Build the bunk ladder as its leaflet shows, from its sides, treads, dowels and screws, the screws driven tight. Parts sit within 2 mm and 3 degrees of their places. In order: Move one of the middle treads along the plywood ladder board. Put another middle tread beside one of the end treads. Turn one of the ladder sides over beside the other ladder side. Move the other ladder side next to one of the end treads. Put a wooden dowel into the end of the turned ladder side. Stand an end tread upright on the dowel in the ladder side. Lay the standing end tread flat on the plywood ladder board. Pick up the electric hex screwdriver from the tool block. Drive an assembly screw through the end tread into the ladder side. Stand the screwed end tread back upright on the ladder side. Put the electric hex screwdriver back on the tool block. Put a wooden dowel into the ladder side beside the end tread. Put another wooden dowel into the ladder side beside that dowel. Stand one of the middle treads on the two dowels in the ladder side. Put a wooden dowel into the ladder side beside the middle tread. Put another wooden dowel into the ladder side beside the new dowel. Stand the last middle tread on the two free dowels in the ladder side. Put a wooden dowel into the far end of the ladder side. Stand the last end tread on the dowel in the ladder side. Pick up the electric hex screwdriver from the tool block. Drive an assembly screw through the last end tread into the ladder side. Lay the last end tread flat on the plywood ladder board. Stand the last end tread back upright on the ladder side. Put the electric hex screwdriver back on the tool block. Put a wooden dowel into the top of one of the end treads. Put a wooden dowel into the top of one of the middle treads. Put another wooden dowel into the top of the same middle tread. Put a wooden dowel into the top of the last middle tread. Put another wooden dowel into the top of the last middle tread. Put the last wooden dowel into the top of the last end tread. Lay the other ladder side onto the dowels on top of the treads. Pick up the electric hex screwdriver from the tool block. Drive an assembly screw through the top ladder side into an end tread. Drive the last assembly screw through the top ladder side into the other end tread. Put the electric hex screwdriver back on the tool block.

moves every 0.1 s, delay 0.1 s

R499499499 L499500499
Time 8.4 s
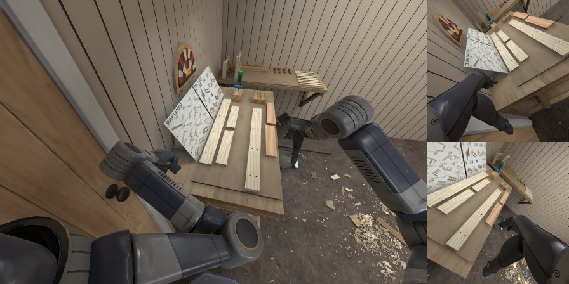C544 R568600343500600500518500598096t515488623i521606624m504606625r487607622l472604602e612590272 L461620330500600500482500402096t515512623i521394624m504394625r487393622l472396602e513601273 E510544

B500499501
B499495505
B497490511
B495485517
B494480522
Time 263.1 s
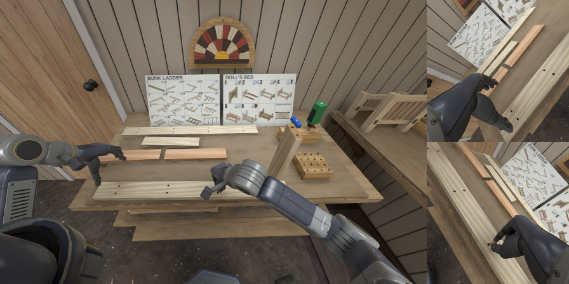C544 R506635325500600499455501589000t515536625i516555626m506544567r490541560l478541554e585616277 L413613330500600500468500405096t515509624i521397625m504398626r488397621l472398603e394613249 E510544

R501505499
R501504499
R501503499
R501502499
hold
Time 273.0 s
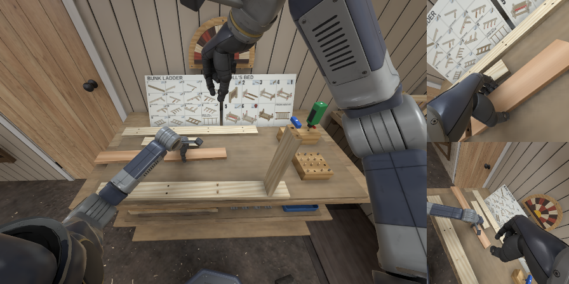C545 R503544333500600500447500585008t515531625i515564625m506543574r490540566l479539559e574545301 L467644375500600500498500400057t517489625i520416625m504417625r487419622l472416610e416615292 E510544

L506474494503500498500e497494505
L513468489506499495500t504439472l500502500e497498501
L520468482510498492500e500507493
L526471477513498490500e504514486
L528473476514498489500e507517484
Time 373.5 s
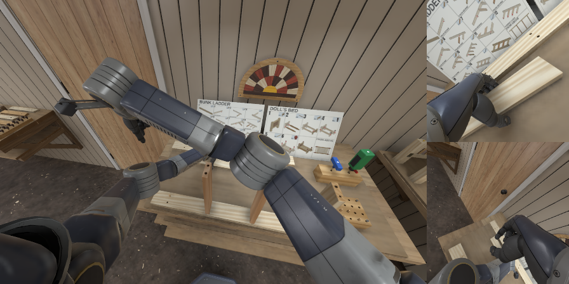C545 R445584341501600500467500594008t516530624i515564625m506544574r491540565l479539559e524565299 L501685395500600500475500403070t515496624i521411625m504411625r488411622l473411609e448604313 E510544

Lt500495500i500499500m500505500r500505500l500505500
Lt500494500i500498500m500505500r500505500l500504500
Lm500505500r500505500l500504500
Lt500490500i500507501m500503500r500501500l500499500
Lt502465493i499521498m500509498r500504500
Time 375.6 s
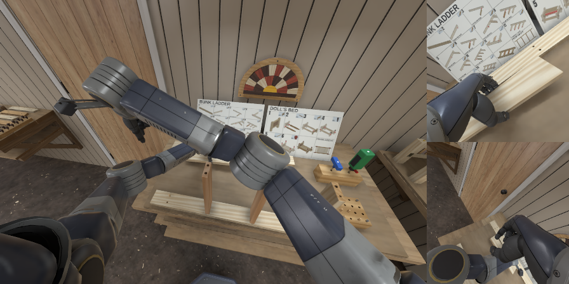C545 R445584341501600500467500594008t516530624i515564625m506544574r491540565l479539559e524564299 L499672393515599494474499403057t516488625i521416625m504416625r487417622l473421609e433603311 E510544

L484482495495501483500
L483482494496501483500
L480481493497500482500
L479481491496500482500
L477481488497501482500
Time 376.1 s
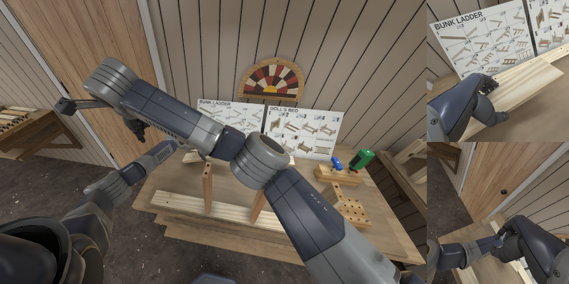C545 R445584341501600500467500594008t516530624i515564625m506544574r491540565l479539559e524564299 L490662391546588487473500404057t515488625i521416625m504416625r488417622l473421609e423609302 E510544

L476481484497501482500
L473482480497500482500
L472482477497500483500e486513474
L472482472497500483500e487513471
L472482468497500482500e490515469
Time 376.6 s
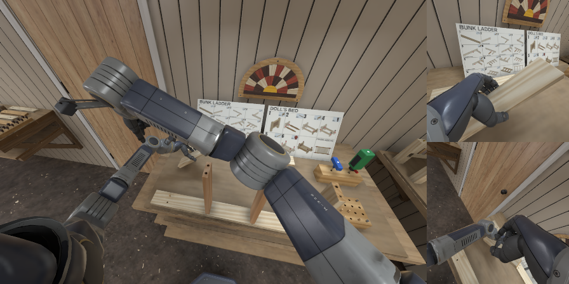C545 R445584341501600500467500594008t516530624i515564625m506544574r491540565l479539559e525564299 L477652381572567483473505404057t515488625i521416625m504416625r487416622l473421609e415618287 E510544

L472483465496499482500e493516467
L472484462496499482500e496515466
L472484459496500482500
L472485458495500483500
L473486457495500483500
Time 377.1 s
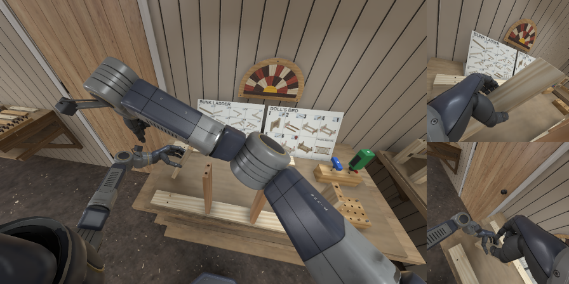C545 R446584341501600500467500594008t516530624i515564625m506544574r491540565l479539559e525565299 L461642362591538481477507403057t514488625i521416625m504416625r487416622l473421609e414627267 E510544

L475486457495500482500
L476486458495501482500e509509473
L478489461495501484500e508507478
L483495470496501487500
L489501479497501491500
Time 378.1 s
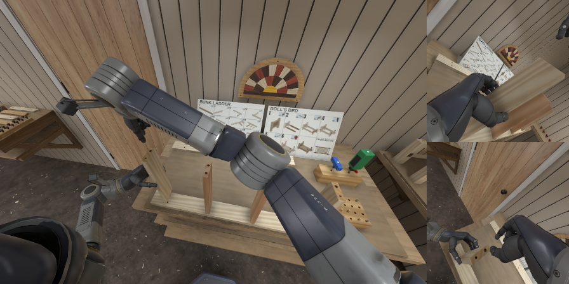C545 R446584341501600500467500594008t516530624i515564625m506544574r491540565l479539559e525565299 L446636337598500480480506402057t514488625i521416625m504416625r487416622l473421609e422633251 E510544

hold
L501504499498500501500
L501509499496500501500
L501507499
hold
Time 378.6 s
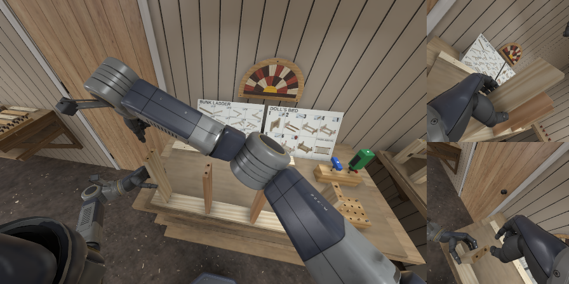C545 R446584341501600500467500594008t516530624i515564625m506544574r491540565l479539559e525565299 L446639337598500480480502402057t515488625i521416625m504416625r487416622l473421609e422633252 E510544

hold
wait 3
L500501499
L501503499
L501503498
L501503498
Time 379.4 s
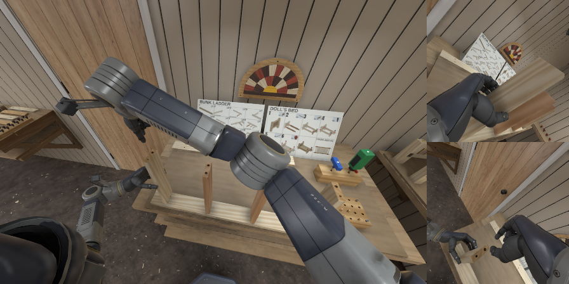C545 R446584341501600500467500594008t516530624i515564625m506544574r491540565l479539559e525565299 L446640337598500480480502402057t515488625i521416625m504416625r487416622l473421609e422633252 E510544

L501504498
L501505499
L501504499
hold
hold
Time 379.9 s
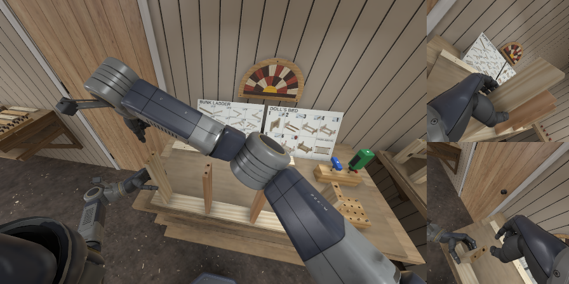C544 R446584341501600500467500594008t516530624i515564625m506544574r491540565l479539559e525565299 L445642337598500480480503402057t516488625i522416625m504416625r488416622l473421609e422633253 E510544

R501507500
R501516500
R501525501
R502530502500500501500
R502530502
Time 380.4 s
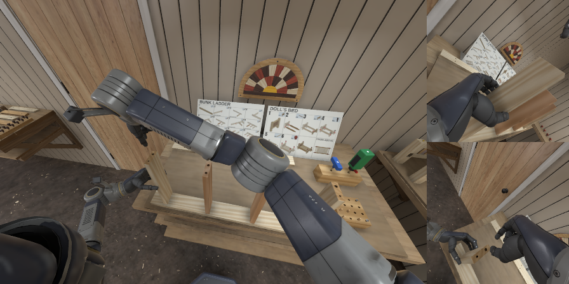C544 R446592342501600500467500594008t516530624i515564625m506544574r491540565l479539559e527571300 L445642337598500480480503402057t516488625i522416625m504416625r488416622l473421609e422633253 E510544

R502527502
R501520500 L501502498
R501513499 L501503498
R500509499 L501505499
R501511499499500500500 L501505499
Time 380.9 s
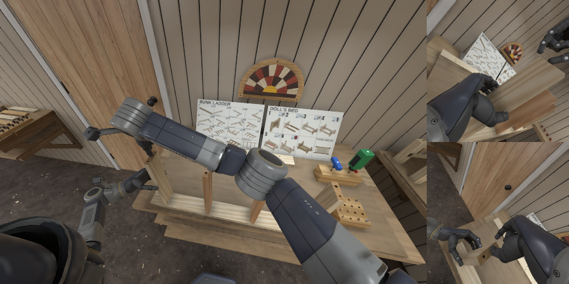C544 R446603343499600500467499594009t515530624i515564625m506544574r491540565l479539559e528577300 L445643337598500480480503402057t516488625i522416625m504416625r488416622l473421609e422633253 E510544

R501514499 L501506499499500501500
R502516500 L501507499
R502518500 L501507499
R501520500t500499501e503507500 L501507499
R501520500 L501507499m501523494r500510499
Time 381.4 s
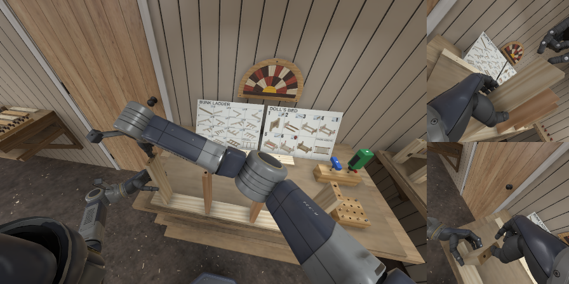C544 R445606343499600500466500594007t515532624i515564625m506544574r491540565l479539559e528578300 L445645338598500480480503402057t516488625i522416625m504416625r488416622l473421609e421633255 E510544

R502520501t501498501 L501506500
Rt501497502
hold
Rt502496502 L501505499
Rt502495502
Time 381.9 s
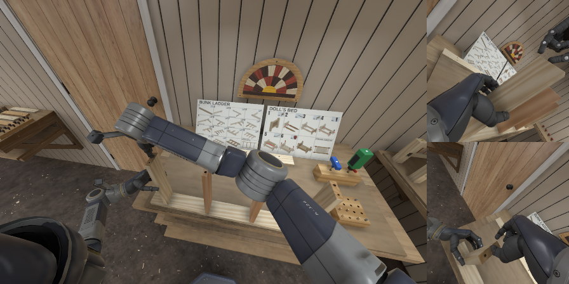C544 R445606344498600499466500594006t514533624i515564625m506544574r491540565l479539559e528578301 L444645339598500480480504402057t517488625i523416625m506416625r488416622l473421609e420633256 E510544

R502520501t502494502
hold
Rt502494502 L499501501500500500500
Rt502493502
hold
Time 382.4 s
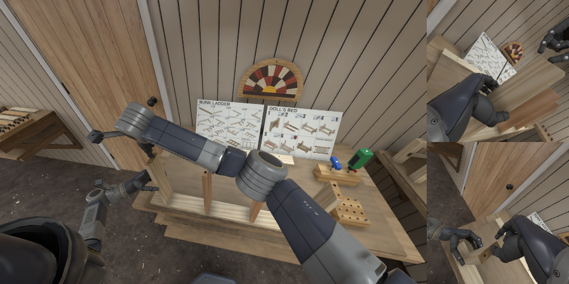C544 R445606344498600499466500594006t515533624i515564625m506544574r491540565l479539559e528578301 L444645339598500480480504402057t517488625i522416625m506416625r488416622l473421609e420633256 E510544

hold
Rt502492503 L499500501500500500500
hold
Rt502491503
hold
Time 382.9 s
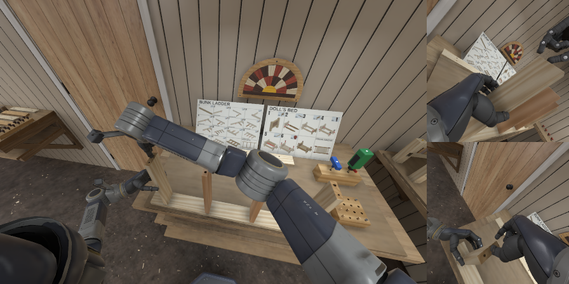C544 R445606344498600499466500594006t515533624i515564625m506544574r491540565l479539559e528578301 L444645338598500480480504402057t517488625i522416625m505416625r488417622l473421609e420633256 E510544

Rt501487502i499503500 L500501501t503449481i498530494m500518496r501508499
R501517499t501476501i499511500 L500503500499500500500t500479497i499512499m500507499r500503500
R501511499t502465499i500519500 L501504499498500501500t500501500i500499500m500499500r500499500l500499500
R501500498t503453496i500525500 L501504500497500501500t500502500i500498500m500498500r500498500l500498500
R501488495t502450493i500521500 L500501500t499502499i500496500m500496500r500496500l500496500
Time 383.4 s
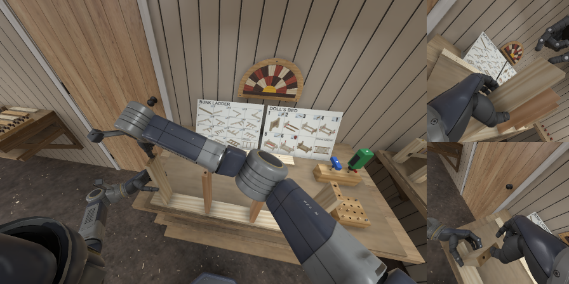C544 R445605344499600499466501594027t516518625i515578626m506544574r491540565l479539559e528577300 L445646338598500480480503402061t518491625i522416625m506416626r488416622l473421609e421633254 E510544

R509476495500502501500t500472494 Lt499502499i500496500m500496500r500496500l500495500
R521471495497504503500t499504501 L502496498t498511499i500489500m499490500r500489500l500490499
R536474496493506505500t498517505i500501500 L502496499t498518499i500483499m499483500r500486500l499484496
R547478497491508506500t498518504e533499510 L499497500t498516500i499485499m499483500r500483500l499485495
R552482496490510506500 L491498502t499507500m499491499r500491500l499490496
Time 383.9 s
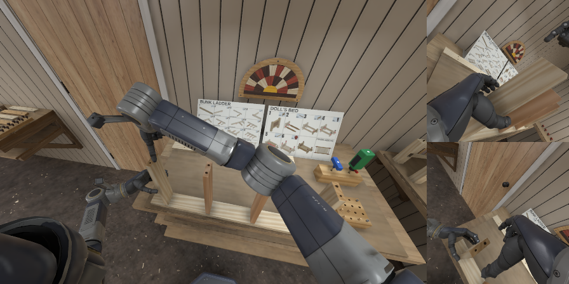C544 R456594341494600492473506596062t516492624i515595626m506544574r491540565l479539559e538575303 L445645338598500480480502402091t516506624i522399625m505401626r488402622l472406607e421633254 E510544

R553484494491511505500 L484499503i499500500m500500499r500498499
R553486492492512505500 L478500503502501502500t500498501i500504501m500504500r500503499
R553487491494513504500e536508501 L476500503503501506500
R554489490495514504500e544500500 L478500504504502511500
R555491489497515504500e552491498 L482500504505502514500
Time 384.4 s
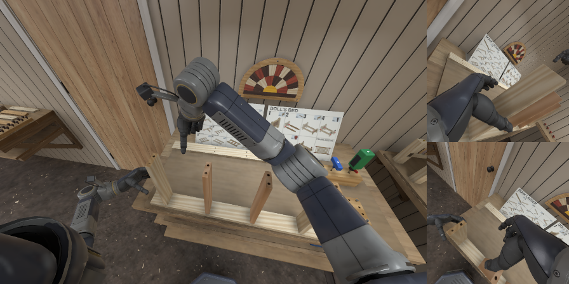C545 R484586338481596482494517598055t515499624i515594626m506544574r491540565l479539559e559578304 L435645340598507479479503402095t515508624i521399625m504399625r488398621l472399604e413628259 E510544

R556493488499515503500e557485494 L484500504506503516500
R556495487500515502500e558481489 L484501504506503517500
R555497488501516502500e561478482 L484501504506503517500
R555499488503516502500e560477475 L484501503506503517500
R555501489505516501500e557477469 L484501503507503517500
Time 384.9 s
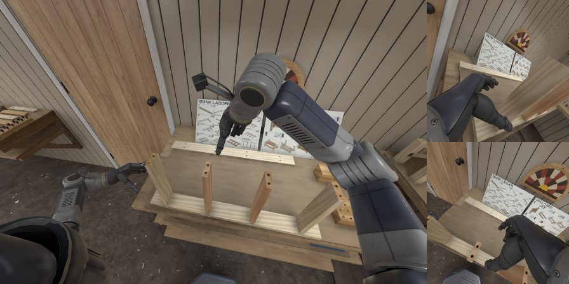C545 R516583332470595492524516596055t515499624i515594626m506544574r491540565l479539559e592569296 L424648343588541476471506404094t515508624i521399625m504399626r488398621l472399604e404621263 E510544

R555503489506515501500e554478462 L484501504507503517500
R554504490507515501500e547491461 L485501504506503517500
R554505492508515501500e539505462 L485501504506503517500
R554506494509515501500e533514460 L485502504507503517500e491491500
R554507495510515500500e530519457 L485502503507502517500e492491499
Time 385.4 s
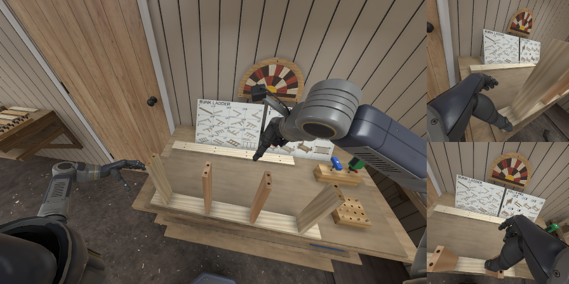C544 R542585329469594512548505588055t515499624i515594626m506544574r491540565l479539559e616566275 L415649345571566478464507407094t515508624i521399625m504399626r488398621l472399604e399615264 E510544

R554507496511514500500e526522454 L485501503506502517500e493491498
R553509497512514500500e523525451 L485502503506503517500
R553510499512513501500e517528448 L485502503506503517500
R553511500513513501500e509537448 L485502503507503517500
R552512502513513501500e502542449 L485502504507503517500
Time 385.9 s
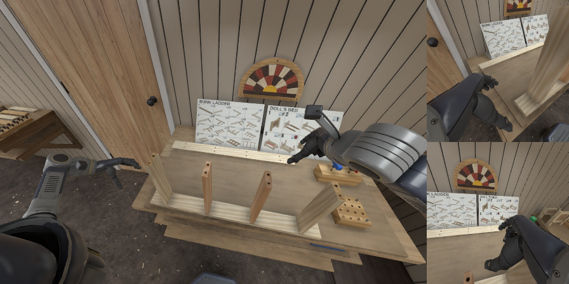C544 R571589330474588539569489571055t515499624i515594626m506544574r491540565l479539559e626582248 L405651348545588484458505410094t515508624i521399625m504399626r488398621l472399604e395612262 E510544

R551513503513512501500e495539451 L486503504506503517500
R551513504513511501500e490536452 L485503503506503517500
R551514505514511501500e485536456 L485503503506503517500
R550514506514510502500e480535463 L486502503506503516500
R550515507514510503500e477533471 L487503503506503515500
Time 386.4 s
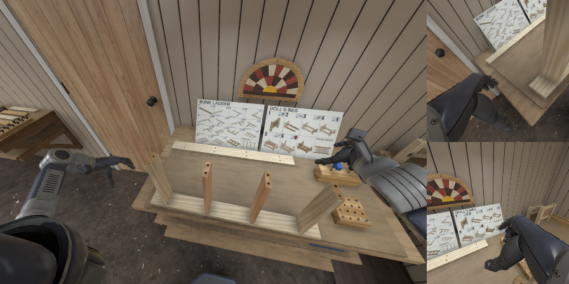C544 R599596334483574565583475551055t515499624i515594626m506544574r491540565l479539559e620602223 L396654351515599493451501413094t515508624i521399625m504399626r488398621l472399604e394611260 E510544

R550516509514510503500e476531478 L490502502505502511500
R549517509514509503500e474530486 L494501500503501507500
R549518510514508503500e475528493
R549519511515508504500e476526500 L499501499
R549520511515507505500
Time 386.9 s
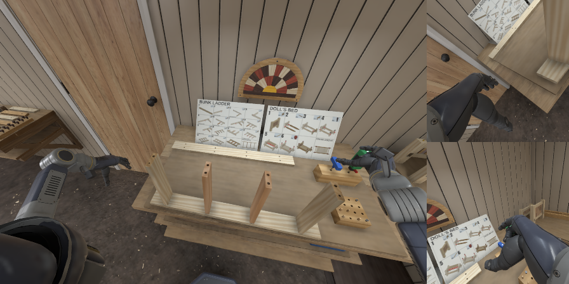C544 R626605340491554583591470529055t515499624i515594626m506544574r491540565l479539559e607617217 L391655352500600498449498414094t515508624i521399625m504399626r488398621l472399604e394611258 E510544

R548521511514507505500
R547522512514506506500 L501499499
R546524512514505507500
R546527511514505508500
R545529510514504509500
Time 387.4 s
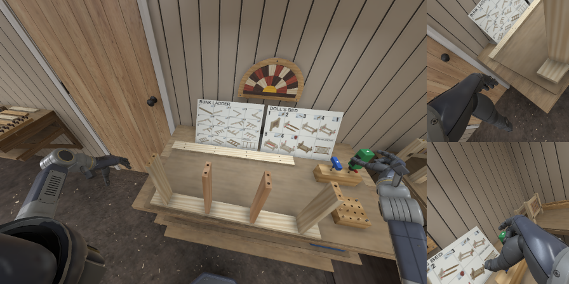C544 R652617347496531595596475512055t515499624i515594626m506544574r491540565l479539559e599625226 L391655352500600498449499414094t515508624i521399625m504399626r488398621l472399604e394611258 E510544

R542533508514503510500
R539535506513502511500
R535537504512501512500
R530536502511500512500
R522528500508500509500
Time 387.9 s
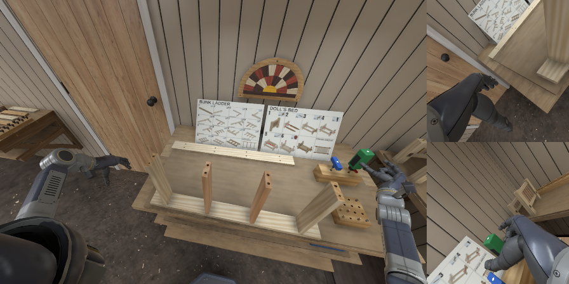C544 R673636351495507600600493506055t515499624i515594626m506544574r491540565l479539559e602622241 L391655352500600498449499414094t515508624i521399625m504399626r488398621l472399604e394611258 E510544

R514517499505500506500
R506508498
hold
hold
R501499499
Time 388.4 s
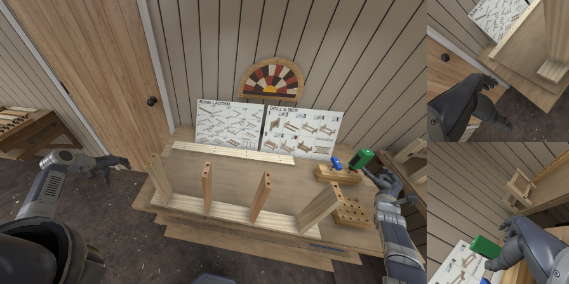C544 R678642351494500600600500506055t515499624i515594626m506544574r491540565l479539559e604620246 L391655352500600498449499414094t515508624i521399625m504399626r488398621l472399604e393611258 E510544

hold
R500499499500500501500
hold
hold
hold
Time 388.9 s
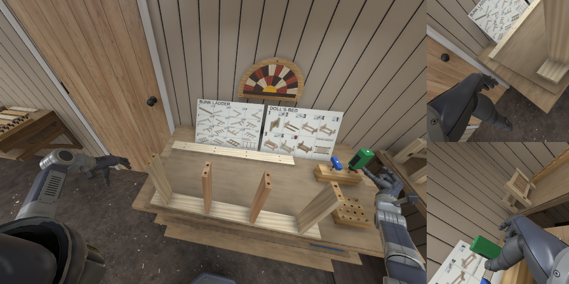C544 R678642351494500600600501506055t515499624i515594626m506544574r491540565l479539559e604620245 L391655352500600498449498414094t515508624i521399625m504399626r488398621l472399604e393611258 E510544

hold
R499499500 L499500499
R498499500
hold
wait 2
R498500500 L498499497 B501500499
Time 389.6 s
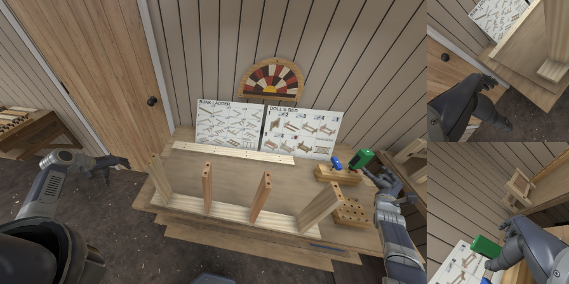C544 R677642351494500600600501506055t515499624i515594626m506544574r491540565l479539559e604620245 L391655352500600498449499414094t515508624i521399625m504399626r488398621l472399604e393611258 E510544

R494500502500499500500 L493499492500499500500 B503500495
R489499506500498500500 L489500485500498500500 B506499490
R487500507500497500500 L487500482500497500500 B508499487
R488500507500497500500 L488500483 B508499487
R491500505 L492499487500498500500 B506500490
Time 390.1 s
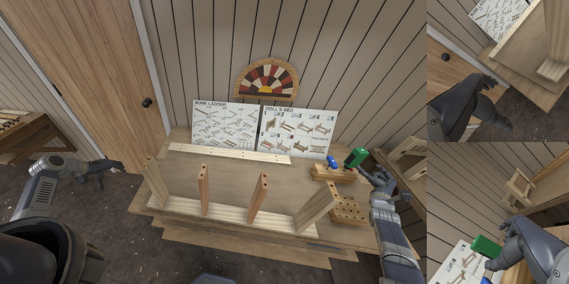C544 R672642354491500600600501509055t515499624i515594626m506544574r491540565l479539559e603621245 L385655345500600498452499412094t515508624i521399625m504399626r488398621l472399604e394613252 E510544

R494499501 L496499492 B503500495
hold
hold
hold
R501500500 L500500500
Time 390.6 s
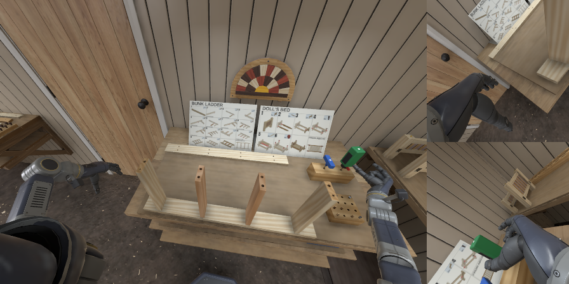C544 R671642355490500600600501510055t515499624i515594626m506544574r491540565l479539559e602622245 L384655344500600498453499412094t515508624i521399625m504399626r488398621l472399604e395613251 E510544

hold
hold
hold
hold
hold
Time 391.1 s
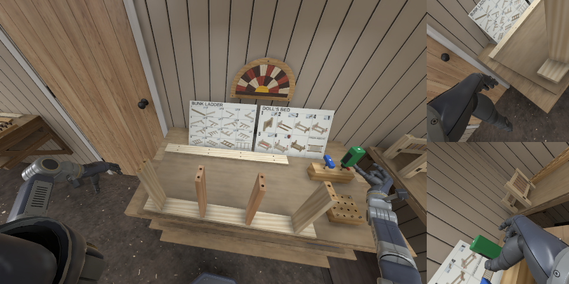C544 R671642355490500600600501510055t515499624i515594626m506544574r491540565l479539559e602621245 L384655344500600498453499412094t515508624i521399625m504399626r488398621l472399604e394613251 E510544

R500499499
hold
Re501503499 Le499502501
L500499499
Re501509496 L500498499e497505501
R500498498e501512495 Le496507501
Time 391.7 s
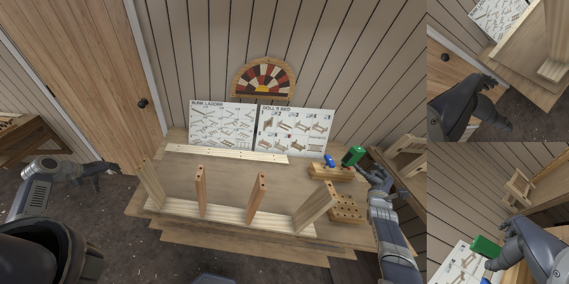C544 R671640355490500600600500510055t515499624i515594626m506544574r491540565l479539559e603621244 L384653344500600498453498412094t515508624i521399625m504399626r488398621l472399604e394612251 E510544

Re502514494 Le496509501
Re502513495 Le496509501
Re503514495 Le495510502
Re504516494 Le495510502
R500498499e505517494 L500499499e494511502
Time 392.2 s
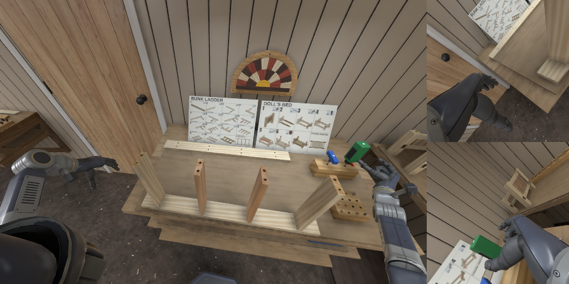C544 R671632355490501600600501510055t515499624i515594626m506544574r491540565l479539559e604621241 L384645344500600498453499412094t515508624i521399625m504399626r488398621l472399604e391609251 E510544

Re505517494 Le494512502
Re506516495 Le494512503
Re506515495 Le494511503
Re506515496 Le494511503
Re507514496 Le494511503
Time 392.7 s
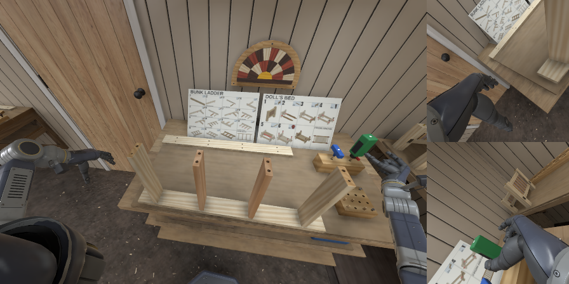C544 R671619355490501600600501510055t515499624i515594626m506544574r491540565l479539559e607618237 L384633344500600498453498412094t515508624i521399625m504399626r488398621l472399604e388604252 E510544

Re507514496 Le494511503
R500499499e508513496 Le495511504
Re508513496 Le495511504
Re508512497 Le494510504
Re508512497 Le495510504
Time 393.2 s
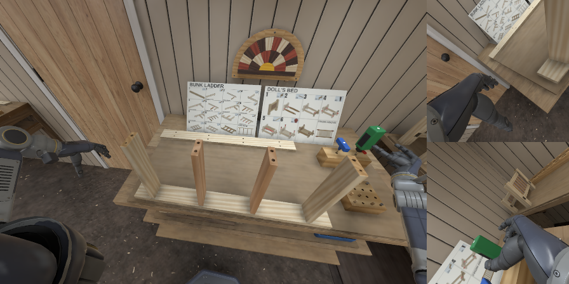C544 R671609355490501600600501510055t515499624i515594626m506544574r491540565l479539559e611615235 L384622344500600498453499412094t515508624i521399625m504399626r488398621l472399604e385599254 E510544

Re508511497 Le495510504
R500500499e508511498 L500500499e495509504
Re507508498 Le496507503
R500500499e505506499 Le497506503
Re504505500 L500500499e498504502
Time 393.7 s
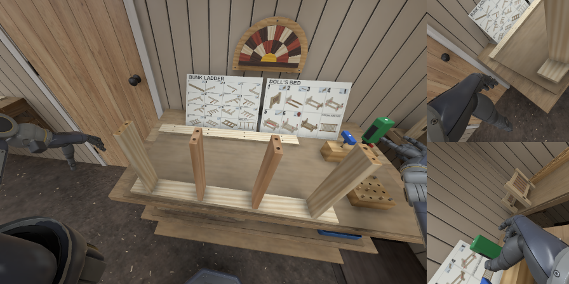C544 R671600355490500600600501510055t515499624i515594626m506544574r491540565l479539559e615610233 L384613344500600498453499412094t515508624i521399625m504399626r488398621l472399604e383594255 E510544

Le499504502
hold
R500500499 L500500499
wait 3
R500499499
hold
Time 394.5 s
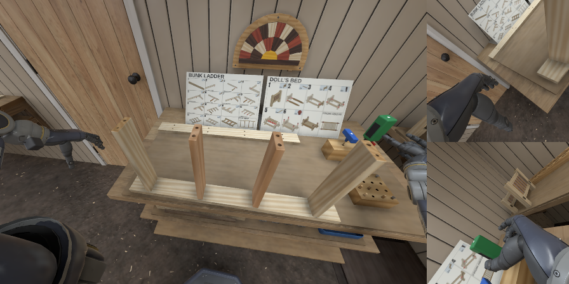C544 R671598355490501600600501510055t515499624i515594626m506544574r491540565l479539559e615610233 L384611344500600498453498412094t515508624i521399625m504399626r488398621l472399604e383594256 E510544

R500498503
R500498508501500499500
R500499509
R499500507
R499499503
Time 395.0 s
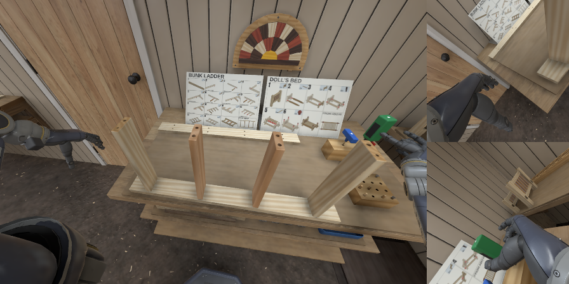C544 R671598359490500600600500510055t515499624i515594626m506544574r491540565l479539559e615610237 L384611344500600498453498412094t515508624i521399625m504399626r488398621l472399604e383594256 E510544

hold
R500500499
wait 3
Rm500500501
Rt500497500i502503500m499501511r500499505l500499501
Rt500493500i504508500m498514535r499502527l501497513
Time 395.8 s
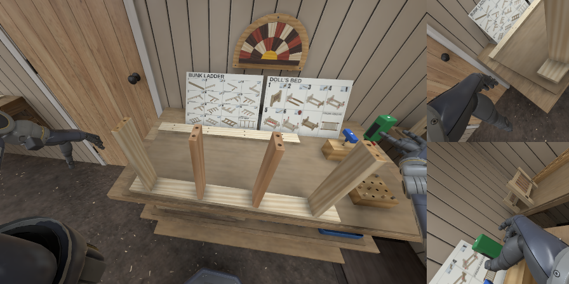C544 R671598359490500600600500510055t515499624i515595626m506544575r491540566l479539560e614610238 L384611344500600498453499412094t515508624i521399625m504399626r488398621l472399604e383594256 E510544

Rt500490499i505510499m498537547r497527551l499509538
Rt500492499i505508499m499557538r495558550l494542547
Rt500495499m500544517r497557530l491563531
Ri501501500m500527502r500542507l494553508
Rm500513500r501520498l499528494
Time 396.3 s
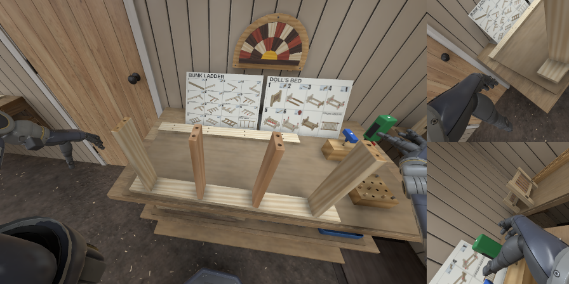C544 R671598359490500600600500510096t515488623i521604625m504599625r486597624l472593608e614610238 L384611344500600498453499412094t515508624i521399625m504399626r488398621l472399604e383594256 E510544

Rm500508500r501510498l501511495
R500499501t500508501i500493501m500495500r500493499l500497501
R499499505500501500500t500512501m500489499
R498498511t500508501i500493501m500490500r500491500l500497501
R496499517500502500500t500505500i500495500l500499501
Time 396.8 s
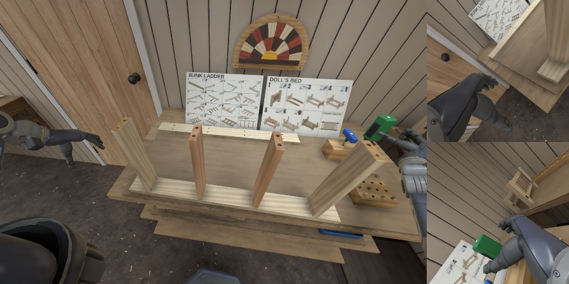C544 R670598361491500600600500509086t515497624i521599625m504597625r487597622l472596606e614611241 L384611344500600498453499412094t515508624i521399625m504399626r488398621l472399604e383594256 E510544

R496499521500503500500t500505501i500497500
R496500523t500513501i500494501m500497500
R498499522t499500500i500499500m500499500
R499499521t500497500
R499499520t500493499m500501500
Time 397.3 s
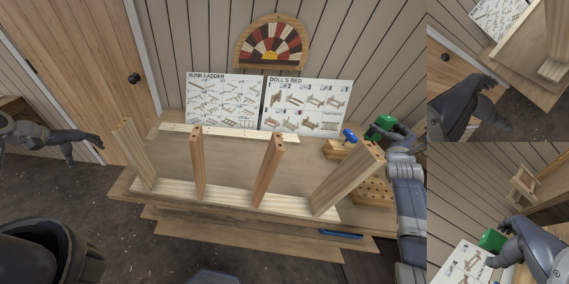C544 R669597374494500600600500506076t515502625i521593626m504593625r487595622l472596607e609612255 L384611344500600498453499412094t515508624i521399625m504399626r488398621l472399604e383594256 E510544

R498499519
R499499516
R499499511
R499500505
hold
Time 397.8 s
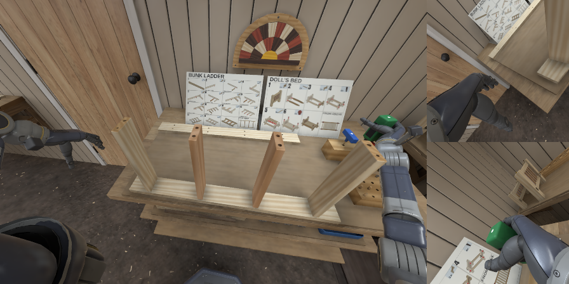C545 R668598382494500600600500506080t515499624i521594626m504594625r487595622l472596607e606610263 L384611344500600498453499412094t515508624i521399625m504399626r488398621l472399604e383594255 E510544

hold
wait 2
Rt500506500i500496500m500495500r500496500
hold
Rt500506500i500496500m500495500r500496500
Rt500505500i500496500m500495500r500496500
